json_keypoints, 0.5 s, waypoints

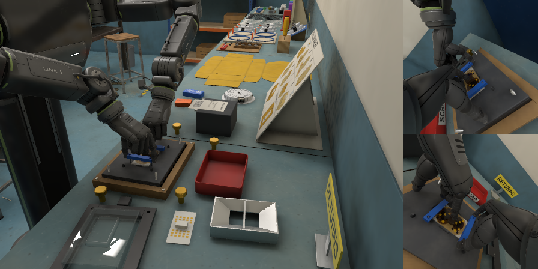R 468 -92 56, 0 0 -100, 97 24 0, 41, tips 12 4 105, 10 77 105, 5 37 53, -8 35 47, -18 35 43. L 451 -11 49, 1 -3 -100, -24 97 -4, 57, tips 12 8 104, 13 -87 105, 6 -36 62, -9 -33 55, -18 -33 50. Base. Camera 929 -600 473, -43 77 -47, 87 49 -1
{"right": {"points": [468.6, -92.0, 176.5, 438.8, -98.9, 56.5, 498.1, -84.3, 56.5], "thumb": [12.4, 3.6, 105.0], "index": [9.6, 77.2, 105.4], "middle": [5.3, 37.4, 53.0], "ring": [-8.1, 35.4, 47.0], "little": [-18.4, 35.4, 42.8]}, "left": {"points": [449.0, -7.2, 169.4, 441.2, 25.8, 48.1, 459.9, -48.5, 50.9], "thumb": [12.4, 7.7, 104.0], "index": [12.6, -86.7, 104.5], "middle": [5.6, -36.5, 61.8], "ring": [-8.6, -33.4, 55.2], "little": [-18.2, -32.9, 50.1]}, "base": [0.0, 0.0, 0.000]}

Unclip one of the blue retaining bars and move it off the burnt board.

{"right": {"points": [469.7, -92.9, 180.8, 447.3, -97.9, 60.9, 491.5, -87.0, 60.8], "thumb": [14.1, 45.7, 95.2], "index": [16.0, 34.5, 96.7], "middle": [5.3, 37.4, 52.9], "ring": [-8.6, 36.0, 46.8], "little": [-18.2, 35.5, 42.9]}, "left": {"points": [449.5, -10.1, 160.7, 442.0, 19.8, 40.7, 457.0, -40.1, 40.7], "thumb": [12.5, 7.8, 104.0], "index": [14.6, -79.4, 106.8], "middle": [5.7, -36.5, 61.9], "ring": [-8.7, -33.3, 55.2], "little": [-18.1, -33.1, 49.6]}, "base": [0.0, 0.1, 0.000]}
